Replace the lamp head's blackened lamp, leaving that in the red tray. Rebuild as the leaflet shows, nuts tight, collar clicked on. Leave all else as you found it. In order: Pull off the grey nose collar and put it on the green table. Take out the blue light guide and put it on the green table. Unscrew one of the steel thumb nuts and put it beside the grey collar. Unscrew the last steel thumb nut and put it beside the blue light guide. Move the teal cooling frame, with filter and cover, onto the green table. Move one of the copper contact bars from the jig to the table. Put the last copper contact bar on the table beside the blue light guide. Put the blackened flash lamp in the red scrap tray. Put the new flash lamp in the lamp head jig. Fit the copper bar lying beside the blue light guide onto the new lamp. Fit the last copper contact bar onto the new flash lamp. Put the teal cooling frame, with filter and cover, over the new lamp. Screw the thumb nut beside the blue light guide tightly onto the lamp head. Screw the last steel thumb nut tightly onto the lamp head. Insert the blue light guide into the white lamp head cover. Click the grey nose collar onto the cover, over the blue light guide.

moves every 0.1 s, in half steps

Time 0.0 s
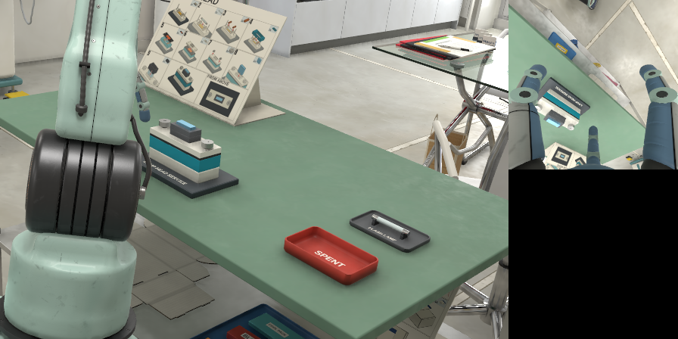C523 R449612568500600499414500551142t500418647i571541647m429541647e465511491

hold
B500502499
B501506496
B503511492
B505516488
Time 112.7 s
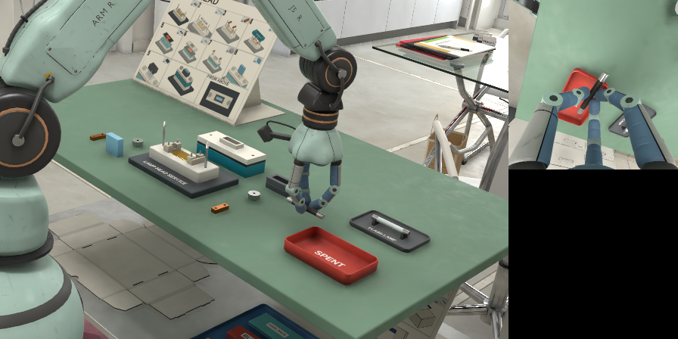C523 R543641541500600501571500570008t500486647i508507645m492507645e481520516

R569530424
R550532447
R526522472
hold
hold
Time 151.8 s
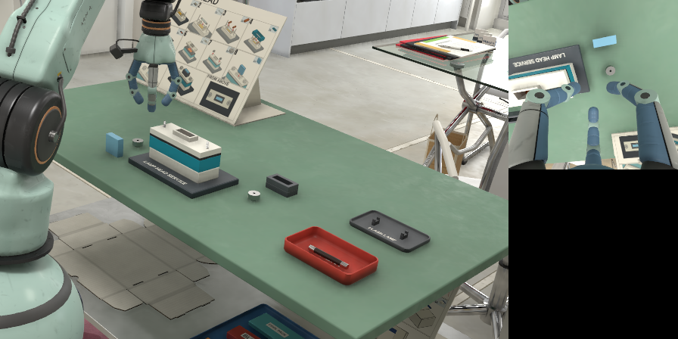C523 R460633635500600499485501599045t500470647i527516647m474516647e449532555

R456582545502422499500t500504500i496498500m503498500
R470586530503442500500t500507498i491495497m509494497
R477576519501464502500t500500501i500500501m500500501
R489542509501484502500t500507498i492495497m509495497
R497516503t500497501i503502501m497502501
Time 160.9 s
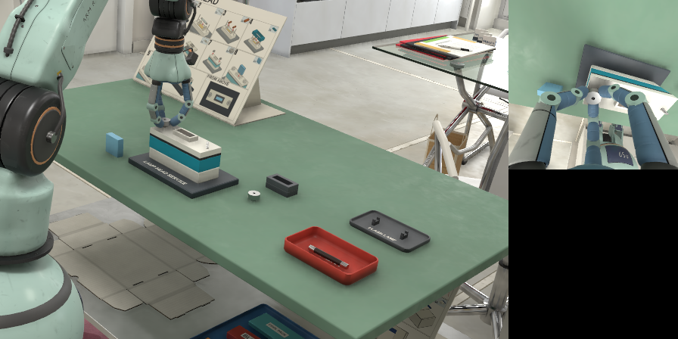C523 R470636621500600500542500409019t500483647i516509646m485509646e453527549

R500500500500608500500
R500502500500570500500
hold
R500500500500504500500t500509496i490494496m509492496
Rt500510495i488493495m510492495
Rt500506497i493496497m506494497
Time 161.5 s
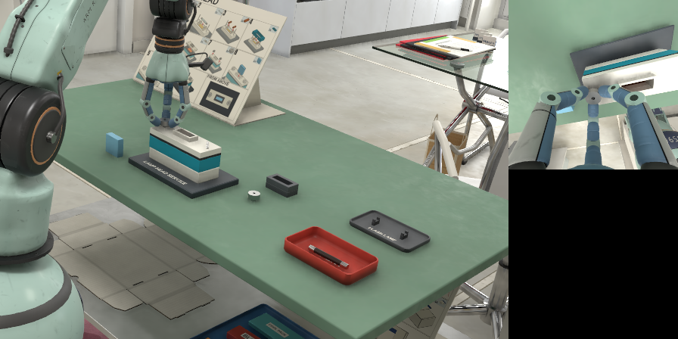C523 R470636621500600500501500400019t500483647i516508647m484509647e453527549

R500502500500498500500t500502499i497499499m502498499
R500502500500488500500t500499500i501501499m499500499
R500502500500448500500t500497500i503502499m498502499
R500502500500406500500t500495500i504502500m496503500
R500500500500386500500t500493500i505503500m495504500
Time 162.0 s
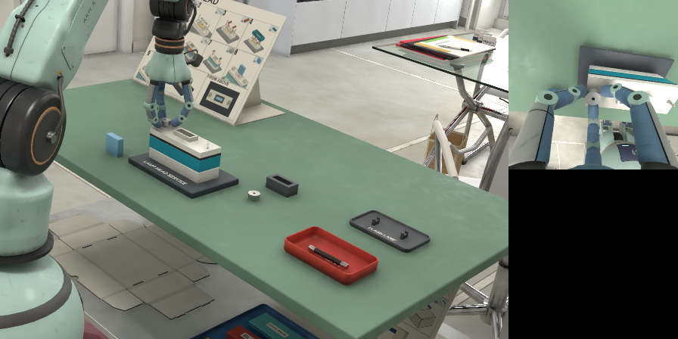C523 R470637621500600500548500412027t500479647i519511646m481511646e453528549

R499498498500382500500m496502501
R500498500500380500500t500498500i502501500m498501500
R500500500502380499500
R502500499500380500500
R502500499499380498500
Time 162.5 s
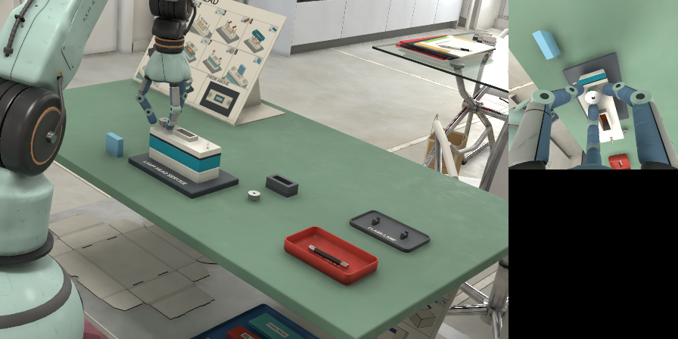C523 R470636621500600500600500505033t500475647i521512646m479512646e453527549

R500500500499380498500
R498500501500382500500
R500500500500382500500
R502500499500380500500
R500500500499382498500
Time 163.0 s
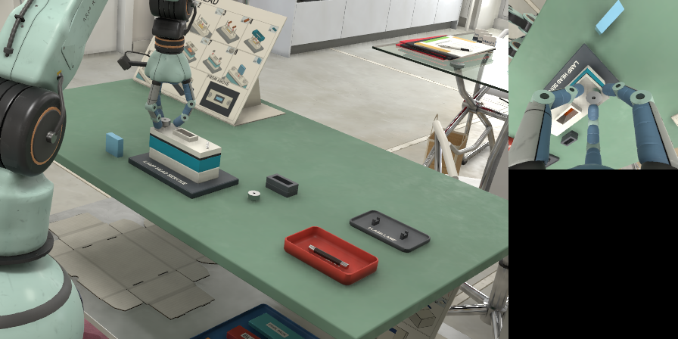C523 R471636621500600500539500592033t500475647i521512646m479512646e453527549

R500500500499382498500
R500500500500384500500
R500498500500382500500
R500500500499382498500
R500500500499382498500
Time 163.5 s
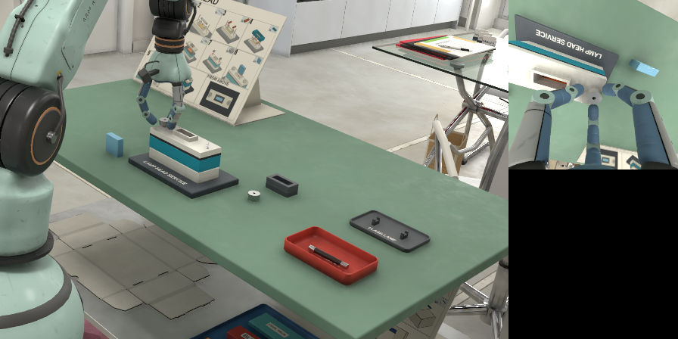C523 R470636621500600500435500576033t500475647i521512646m479512646e453527549

R500500500499382498500
R500500500500382500500
R500500500500380500500
R500500500499382498500
R500500500499380498500
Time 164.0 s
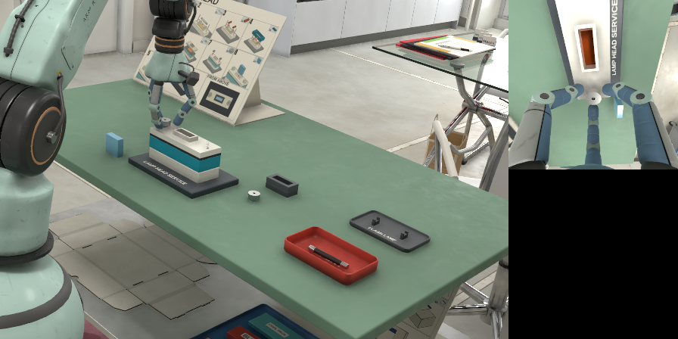C523 R470636621500600500403500474033t500475647i521512646m479512646e453527549

R500500500500382500500t500505500i496498500m504498500
R500500500500382500500
R500498500500390500500t500505500
R500500500500432500500t500505500i496498500m504498500
R500500500t500503500i496498500m504498500
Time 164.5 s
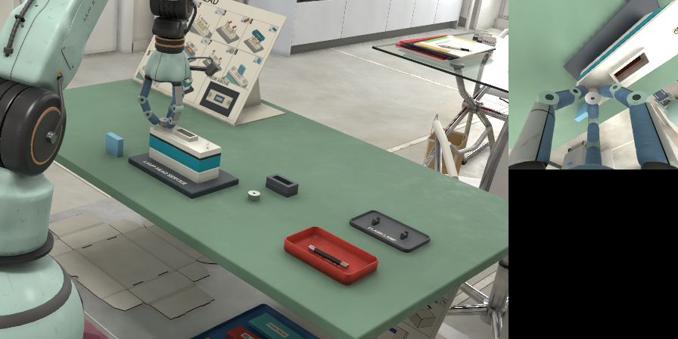C523 R471636621500600500457500410023t500481647i517510646m483510647e453527549

Rt500500499i496498500m504498500
R500500500500500500500i496498500m499500500
Rt500504499i498499499m503498499
R500500500500508500500t500509498i494497497m507496497
R498500501500550500500t500510497i492495495m510494495
R500500500500594500500
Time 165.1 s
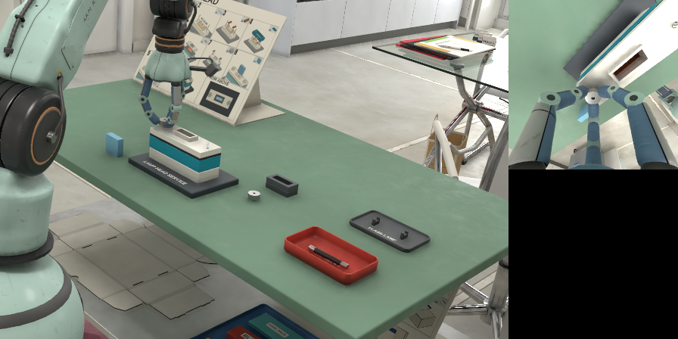C523 R471636621500600500443500418019t500482647i515508646m485510647e453527549

R499500498500614500500i491496495m509493495
R499500498500618500500t500509496i489496495m509492495
R500500500500618500500t500510495i488496494m510491494
R500500500500618500500m511491494
R500500500501618502500i487495494
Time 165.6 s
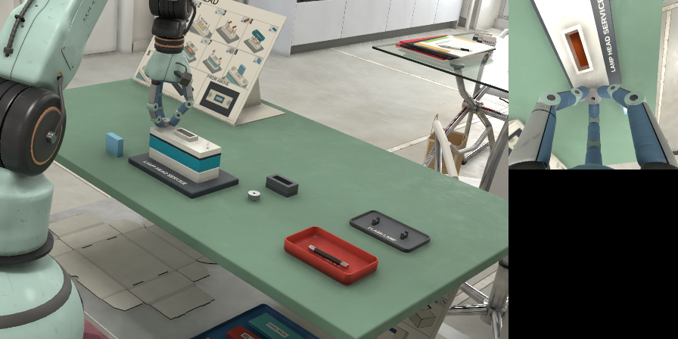C523 R470636621500600500401500514019t500483646i515508646m485510646e453527549

R500500500501618502500
R500500500500620500500m511490494
R501500502500620500500
R501500502500620500500
R501500502501620502500
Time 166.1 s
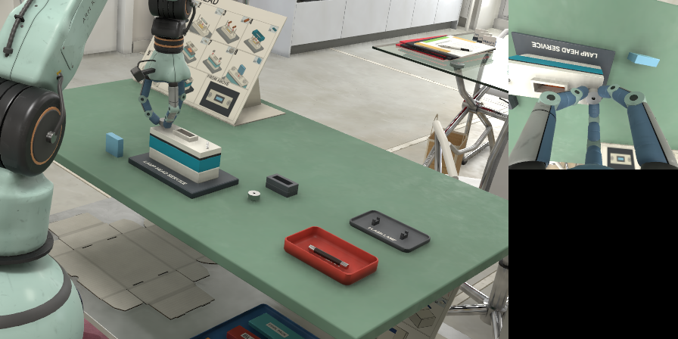C523 R470636621500600500469500595018t500483646i515508646m485510646e453527549

R501500502501618502500
R503500500500622500500
R503500500500620500500i486496494
R502500499501620502500
R502500499501620502500
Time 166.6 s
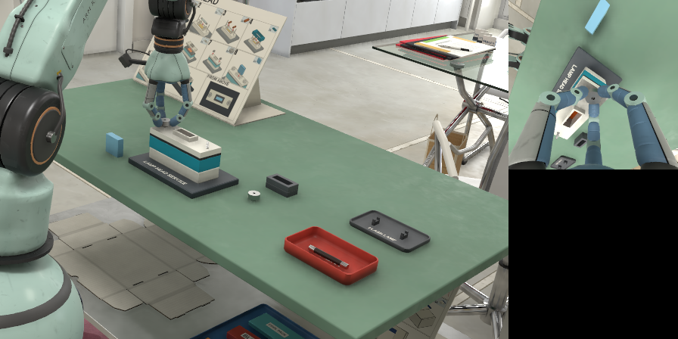C523 R470636621500600500572500570019t500483646i515508646m485510646e453527549

R502500499500620500500
R502500499500620500500
R502500499500618500500
R502500499500618500500i486497493m510489493
R500500497500622500500
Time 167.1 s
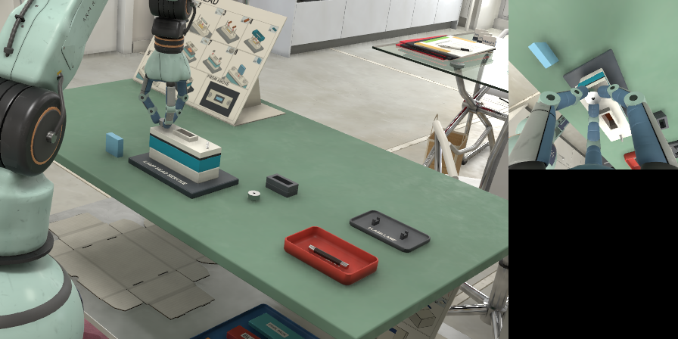C523 R470636621500600500594500465018t500483646i515508646m485510646e453527549

R500500497500618500500
R500500497500618500500
R500500497501618502500
R500498497501612502500
R499498498500570500500
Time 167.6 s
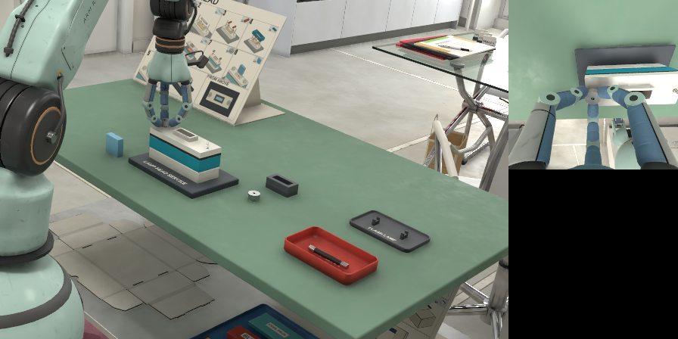C523 R471636621500600500512500401019t500483646i514508646m484509646e453527549

R499500498499524498500
Rt500510496i488496494m512491493
R499498498500500500500
Rt500507497i491497496m509494495
R499500498500498500500t500503499i497499499m503498499
R497500500500488500500t500499500i501501500m499500500
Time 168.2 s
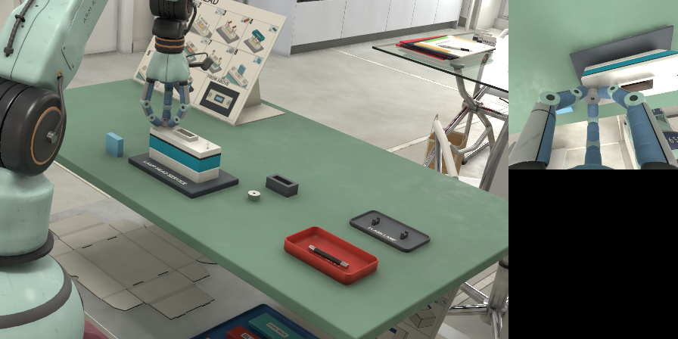C523 R471636621500600500501500400019t500482647i514508646m484509646e453527549

R497500500500446500500t500497500i503502500m497501500
R499500498500404500500t500495500i504503500m495502500
R500500500499384498500t500494499i505503500m495503500
R501500502499382498500t500496500m497502500
R500500500500380500500
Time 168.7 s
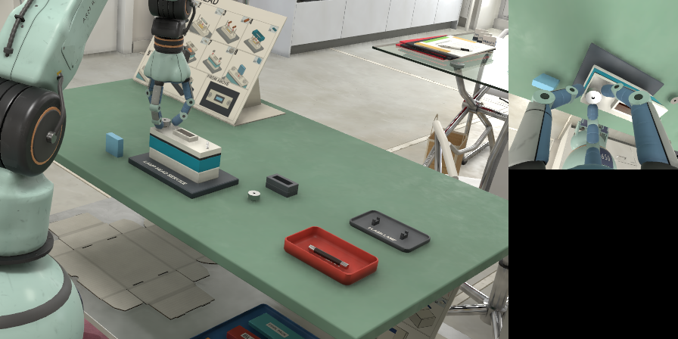C523 R470636621501600500575500433032t500475646i520512646m479511647e453527549

R500500500500382500500m500501500
R500500500500384500500
R500500500499382498500
R500500500499382498500
R500500500500382500500
